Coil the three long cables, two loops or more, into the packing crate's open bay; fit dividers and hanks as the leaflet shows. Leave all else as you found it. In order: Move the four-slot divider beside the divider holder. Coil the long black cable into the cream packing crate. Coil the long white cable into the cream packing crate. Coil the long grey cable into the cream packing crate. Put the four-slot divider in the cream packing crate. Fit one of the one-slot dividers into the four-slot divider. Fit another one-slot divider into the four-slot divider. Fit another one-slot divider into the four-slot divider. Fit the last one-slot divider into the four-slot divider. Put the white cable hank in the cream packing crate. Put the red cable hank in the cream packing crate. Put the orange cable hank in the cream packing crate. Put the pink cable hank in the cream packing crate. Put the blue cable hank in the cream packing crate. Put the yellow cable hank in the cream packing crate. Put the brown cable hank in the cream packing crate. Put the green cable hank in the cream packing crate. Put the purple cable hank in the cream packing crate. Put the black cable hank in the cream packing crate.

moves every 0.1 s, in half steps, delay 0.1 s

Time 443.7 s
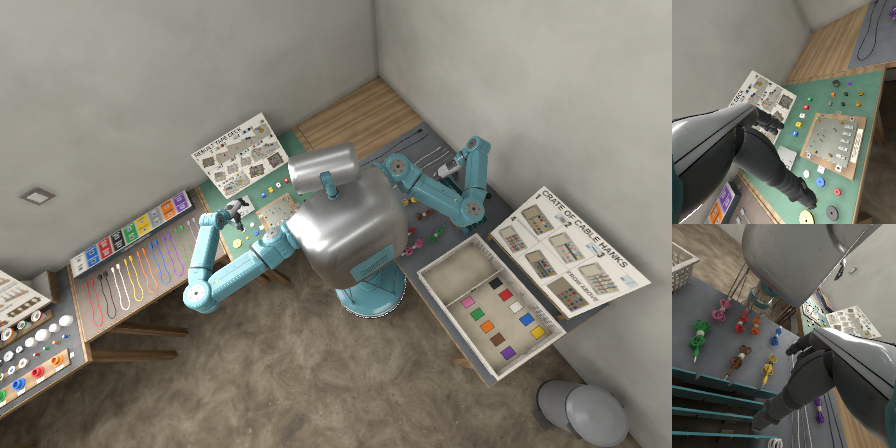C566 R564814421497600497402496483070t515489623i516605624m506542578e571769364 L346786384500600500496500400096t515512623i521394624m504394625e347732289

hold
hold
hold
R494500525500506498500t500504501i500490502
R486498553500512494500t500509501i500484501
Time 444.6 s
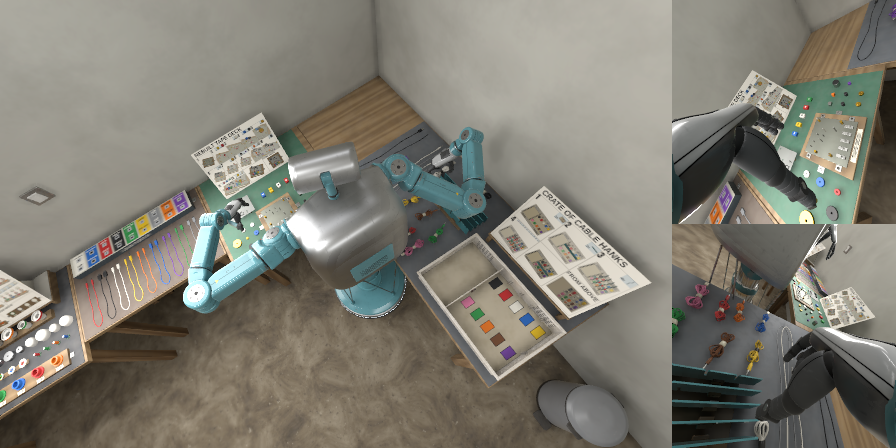C566 R561814434502600497400502493052t516499624i516587622m506543574e574771375 L346786384500600500496500400096t515512623i521394624m504394625e347732289

R475504620501528488500t500512484i501490493
R475506618501528488500t501510488i501490499
R477508618501526488500t501512493i500495500
R479510618503528488500t501510498i500495500
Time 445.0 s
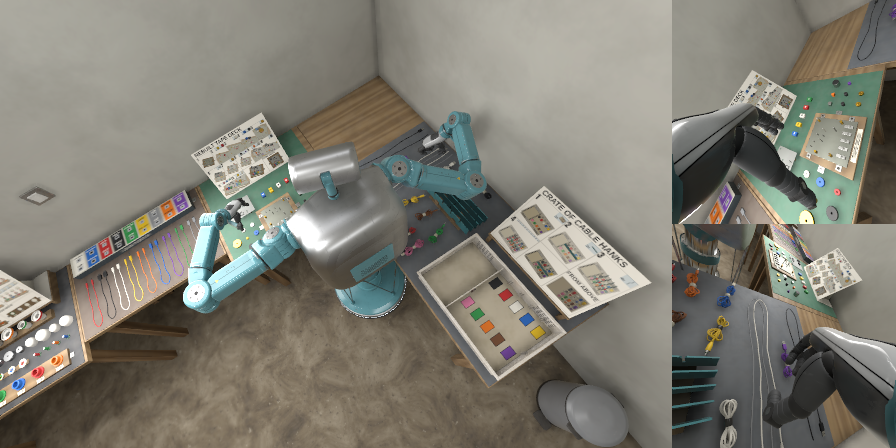C566 R555814462511599495402512515027t516516609i517571607m506543574e578771395 L346786384500600500496500400096t515512623i521394624m504394625e347732289

R480514616506536494500i500499500
R484518613510546499500t500498500i501497499m500500499e493490567
R486522609512552503500i500498500m500500501e492490555
R488526607514554505500t500502500m500500501
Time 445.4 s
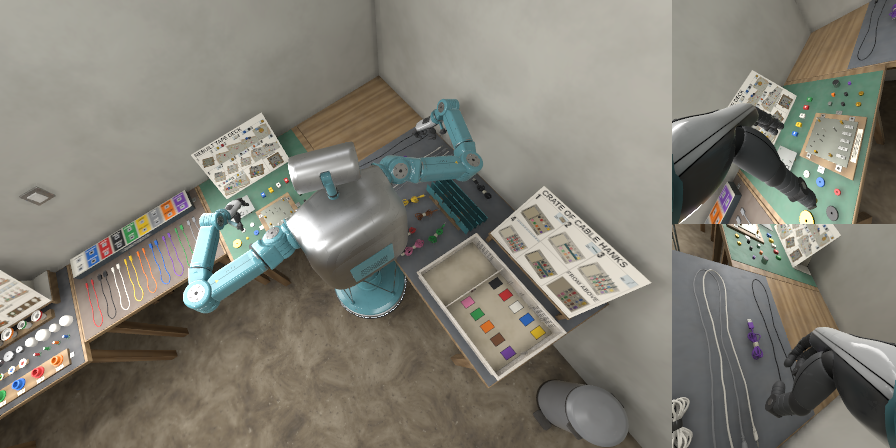C566 R551817484515599493408516535016t517525607i517568608m506543574e577768414 L346786384500600500496500400096t515512623i521394624m504394625e347732289

R492530607515554507500
R494534605515554507500
R497540598514552505500t500500499i500498499
R501544592514548505500t501503498i501495498m500500498
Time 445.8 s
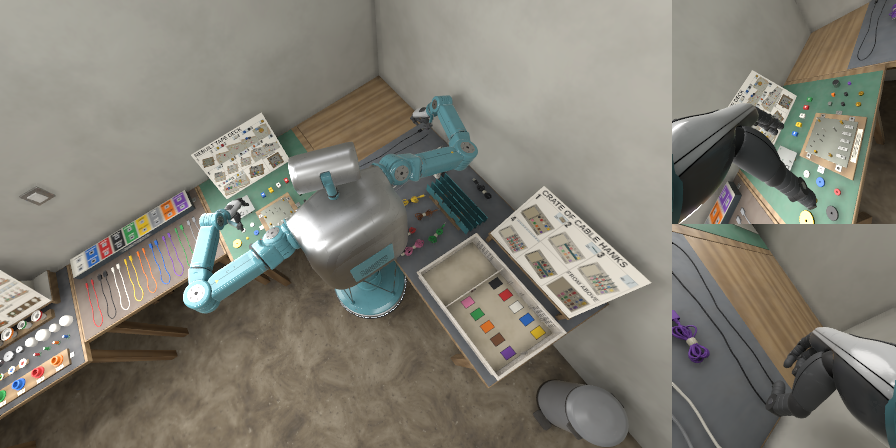C566 R548823510508600497432508572014t517526607i517566608m506543574e574767426 L346786384500600500496500400096t515512623i521394624m504394625e347732289

R511552573512538503500t501500500i500499500m500501500
R522560553508524501500t500503500i500498500m500500499
R524558532504512502500t500501501i500502501m500500501
R522546520
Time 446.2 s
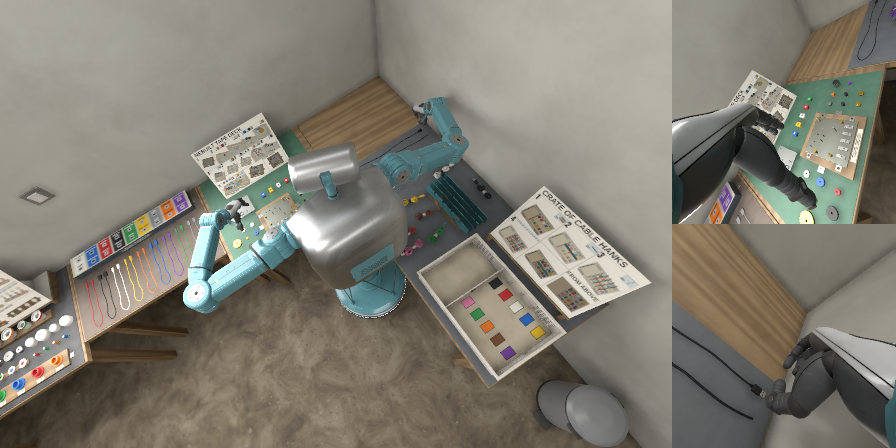C566 R550834526506600502454501589011t517527606i518564607m506544574e568771435 L346786384500600500496500400096t515512623i521394624m504394625e347732289

R513528509
hold
hold
hold
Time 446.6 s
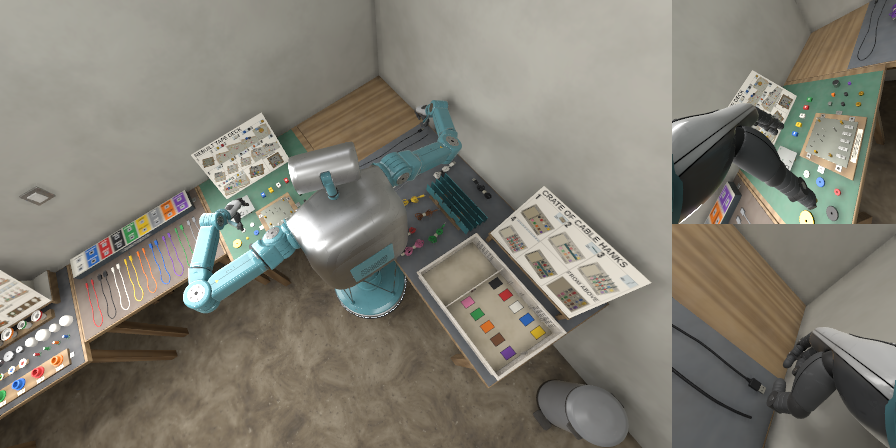C566 R553840528505600503455500590011t517529606i518565608m506543574e563775437 L346786384500600500496500400096t515512623i521394624m504394625e347732289

R502524500t500497500i499503500
R502546500
R500560500
R500560500
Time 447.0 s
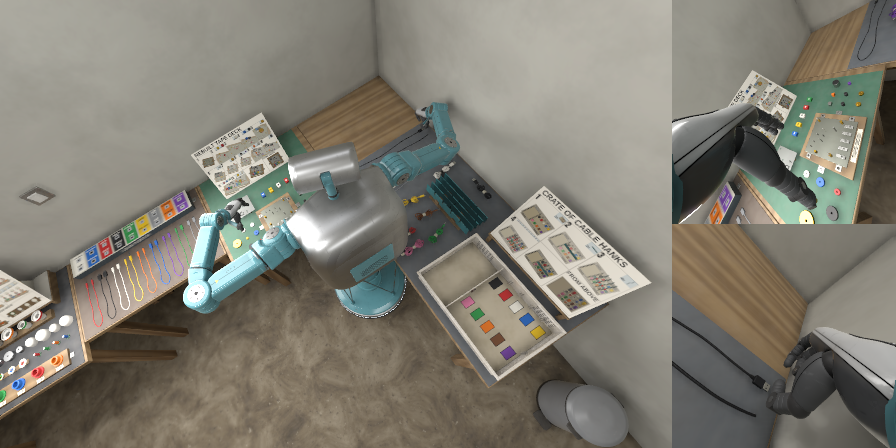C566 R553845528505600503455500589014t517527606i517568608m506543574e561777438 L346786384500600500496500400096t515512623i521394624m504394625e347732289

R500554500500498498500
R502544500
R500532500
R498522500
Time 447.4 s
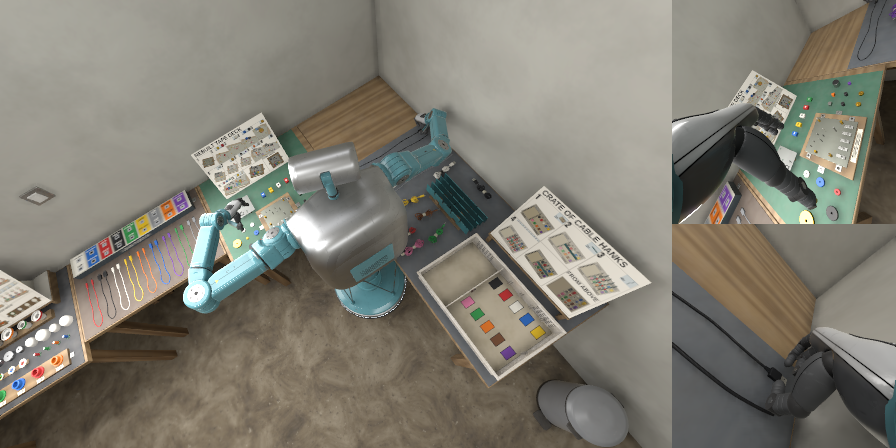C566 R553856528506600503455500589015t517526606i517568608m506543574e554783441 L346786384500600500496500400096t515512623i521394624m504394625e347732289

R500510500
hold
hold
R500502500
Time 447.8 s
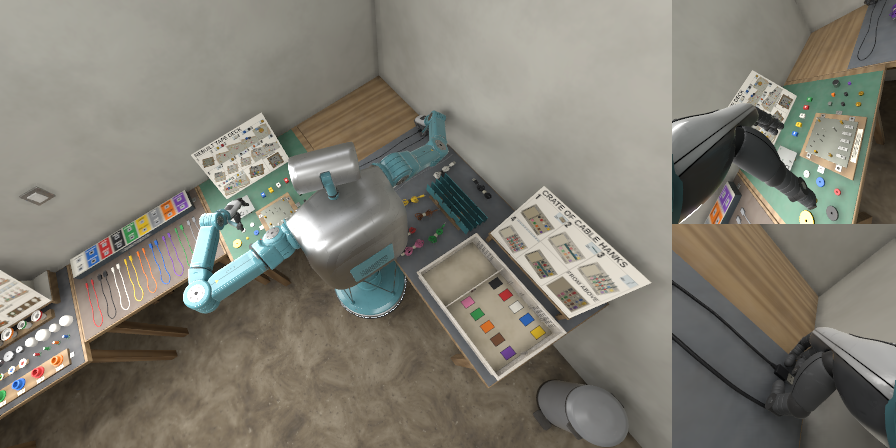C566 R553859528506600503455500589015t517526606i517568607m506543574e552784442 L346786384500600500496500400096t515512623i521394624m504394625e347732289

Rt500503500i500497500
Rt500505500i500495500
hold
Ri500496501
Ri500496501
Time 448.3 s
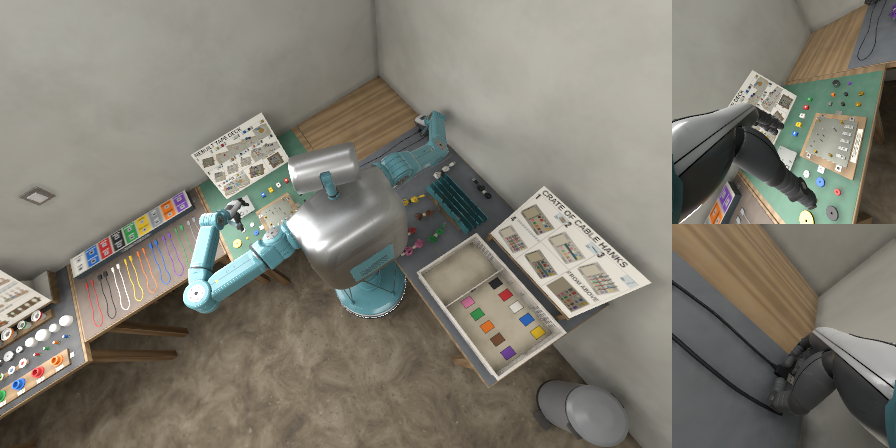C566 R553859528506600503455500589009t517530606i518565607m506543574e552784442 L346786384500600500496500400096t515512623i521394624m504394625e347732289

Rt500501500i500496501
Rt500502500i500495500
Rt500503500i501495500
Ri500499500
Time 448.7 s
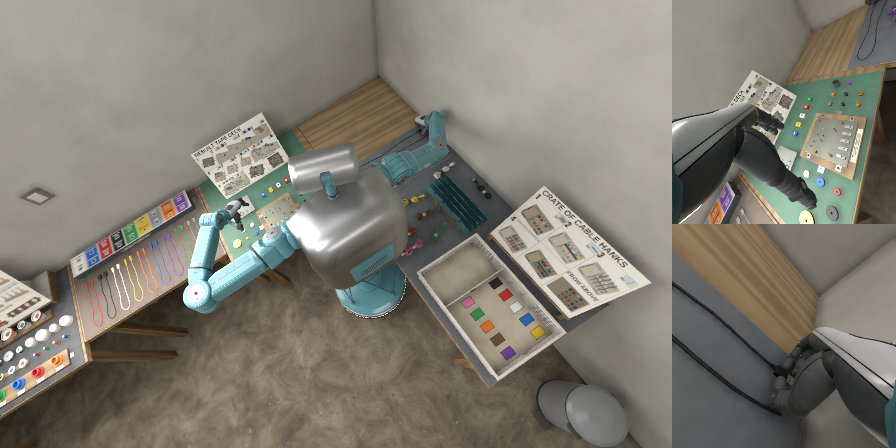C566 R553859528506600503455500589005t517532607i518561608m506543574e552784442 L346786384500600500496500400096t515512623i521394624m504394625e347732289

Rt500501499i500498499
R500502498500500500500t501503498i501496498m500500497
Rt501503497i501495497
Rt501505498i501494498m500500497
R500502500m500500497
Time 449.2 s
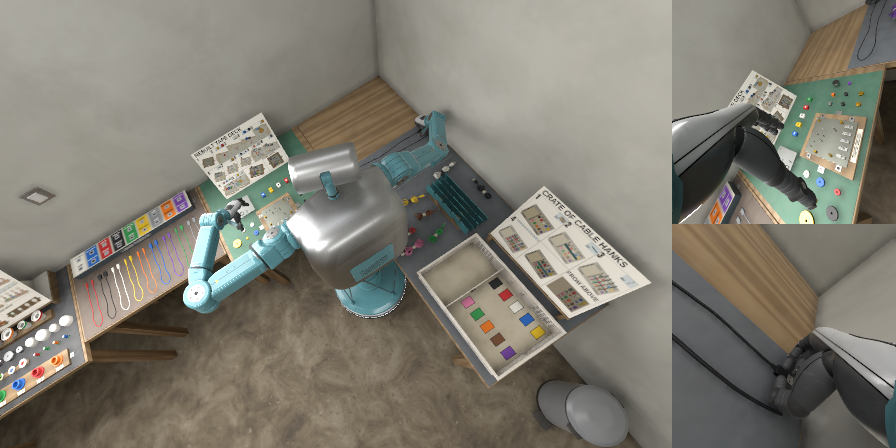C566 R553859528506600503455500589004t518533606i518560608m506543572e552784442 L346786384500600500496500400096t515512623i521394624m504394625e347732289

Rm500500497
Rm500500497
hold
Rm500500497 L500498500
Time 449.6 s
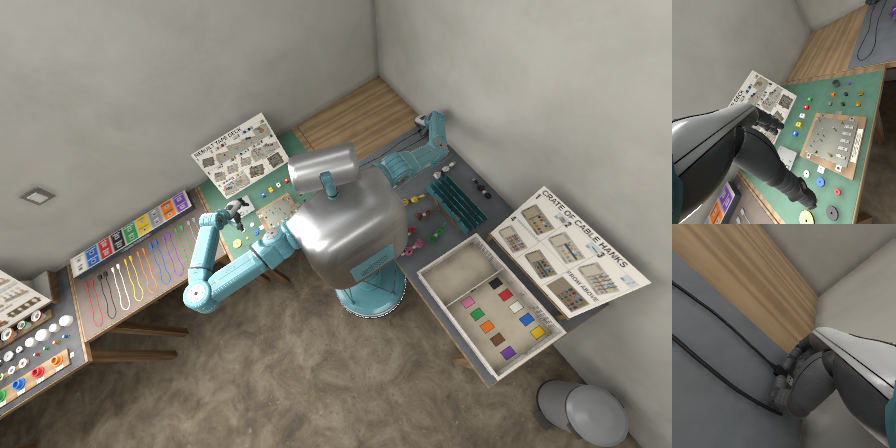C566 R553859528506600503455500589004t518533606i518559608m506543568e552784442 L346786384500600500496500400096t515512623i521394624m504394625e347732289

R500492500e492498499 L500490500e502474500
R500478500t500504498m500500497e486492497 L500476500e502446502
R502470502e484484499 L502472500e502438504
R502478500e484488501 L500480500e502450504
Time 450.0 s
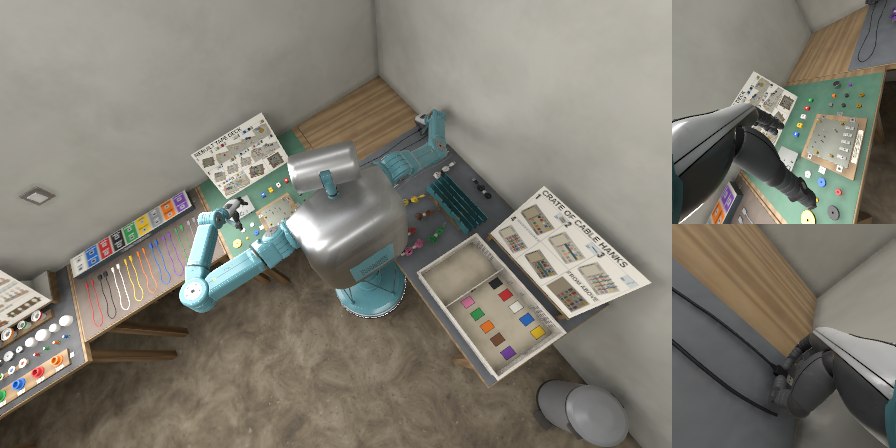C566 R553856528506600503455500589003t518533606i518559608m506543565e551783441 L346783384500600500496500400096t515512623i521394624m504394625e348726289

R500492500m500501498e488498501 Le500470504
Re494502500
hold
hold
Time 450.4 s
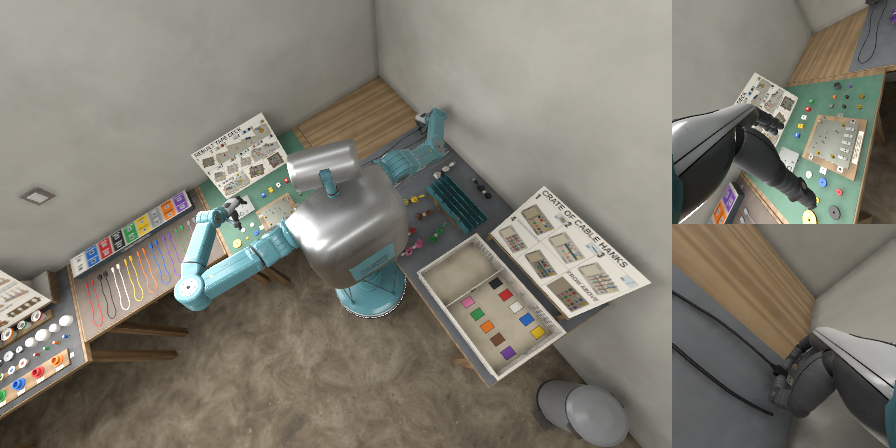C566 R553854528506600503455500589004t518533606i518559608m506544563e548782441 L346781384500600500496500400096t515512623i521394624m504394625e348719290

hold
R496474498506498498500
R490446495514494497500
R472426496520492495500
R452418502522492494500
